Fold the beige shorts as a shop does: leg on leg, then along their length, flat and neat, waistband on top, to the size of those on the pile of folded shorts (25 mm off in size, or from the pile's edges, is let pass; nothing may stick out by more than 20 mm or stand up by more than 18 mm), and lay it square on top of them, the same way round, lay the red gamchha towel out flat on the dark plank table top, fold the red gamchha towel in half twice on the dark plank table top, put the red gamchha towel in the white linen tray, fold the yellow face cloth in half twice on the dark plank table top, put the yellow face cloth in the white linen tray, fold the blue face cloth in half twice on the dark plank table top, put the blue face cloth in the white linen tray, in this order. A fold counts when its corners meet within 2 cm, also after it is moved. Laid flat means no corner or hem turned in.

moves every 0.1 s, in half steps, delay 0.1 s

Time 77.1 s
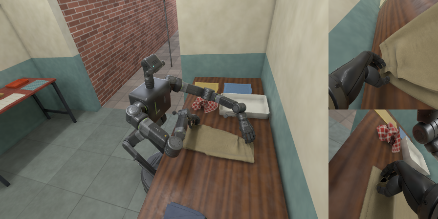C535 R525739520509600497554498584035t515522624i521572625m504572626r488571622l472574609e487692425 L609737468517597485500515599035t515478625i521428626m504428626r488428622l472426609e563697564

R499498498t501514497i499493499m500496499 L497498499t500499500i500501500m500501500r500502500l500502500
Rt501515496i499492498m500495498r500495500l500495500
Rt501508498i500496499m500496499r500497500l500497500 Lr500498500
Rt500500501i500499500m500498500r500497500l500497500
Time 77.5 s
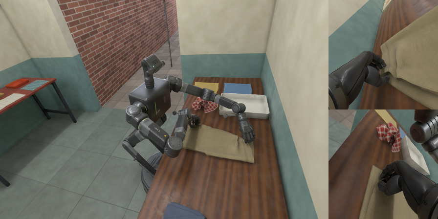C535 R525739520509600497554498584017t516535622i521565624m504568624r488566622l472568609e487692425 L609737468516597480500520598031t515476624i521430625m504430625r488431622l472429610e562699566

Rt500497502 Lt500498500i500502500m500501500r500504500l500504500
Rt500496502i500501501m500499501r500498500l500498500 Lt501492498i500505499m500503499r500506500l500506500
Rt500504499i500497500m500497500r500498500l500498500 L496496498t500495500i500505500m500505500r500504500l501503500
Rt501511497i500493499m500495499r500497500l500498500 Lt500491498i500505499m500503499r500503500l501503500
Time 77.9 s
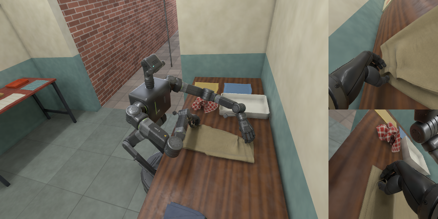C535 R525739520509600497554498584016t516534623i521564624m504566625r488563622l472565609e487692425 L609737468516597480500520598027t515474624i521432625m504431625r488434622l472432610e562699566

Rt500509497i500495499l500498500 Lt499502501i500501500m500501500r500500499l500499500
Rt500502500i500498500m500498500r500497500l500497500 L499498498t500496499i500503499m500502499r500503500l500503500
Rt500506498i500496499m500497499 Lt502485495i499509498m500505499r500504500l500504500
Rt501511496i500493498m500495499r500498500l500498500 L498498497t503471488i499515495m500509497
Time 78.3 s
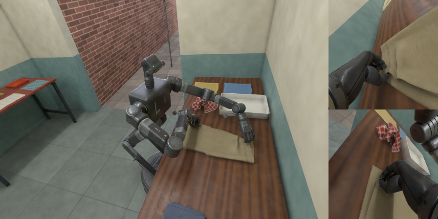C535 R525739520509600497554498584004t516542621i521559624m504561624r488560622l472562609e487692425 L609737468516597480500520598019t515469624i521436625m504434625r488436621l472434610e562698565

Rt502520491i500488496m501493498r500498500l500498500 Lt503474488i499515495m500508497r500503500l500503500
Rt503521490i499487495m501493498r500498500 L495496496t502482491m500506498r500502500l500503500
Rt503521489i499485494m501493497r500498500l500498500 Lt502482491i500513495m500506498r500503500
R496498498i499484494m500493498r500498500l500498500 Li500514495l500503500
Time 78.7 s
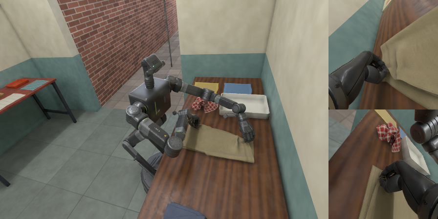C535 R525739520509600497554498584000t516546620i521559624m504558624r488557622l472559609e487692425 L609737467516597480499520598000t516455619i520442624m504441623r488441622l472439610e562698565

Rt503520489i499483493r500498500l500498500 L497498499t502481491i499515495m501507499r500503500
Rt503521489m500492497l500498500 Li498516494l500502500
Ri499482493r500498500 Lt502480490i499517494m501507498r500503500l500502500
Rl500499500 L497498499i500518493m500507497l500503500
